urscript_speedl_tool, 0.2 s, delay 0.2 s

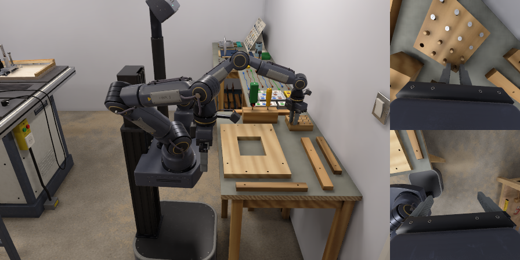R 22 538 781, 0 100 0, -10 0 -100, 110. L 505 758 1411, 0 100 1, 48 1 -88, 20. Base. Camera 810, -1 49 87, 100 2 0

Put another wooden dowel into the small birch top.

speedl(in_tool([0.000, 0.000, 0.000, 0.00, 0.00, 0.00]), a=5) # right
rq_move(0) # right
speedl(in_tool([0.000, 0.000, 0.000, 0.00, 0.00, 0.00]), a=5) # left
rq_move(254) # left
set_base([0.000, 0.000, 0.00])
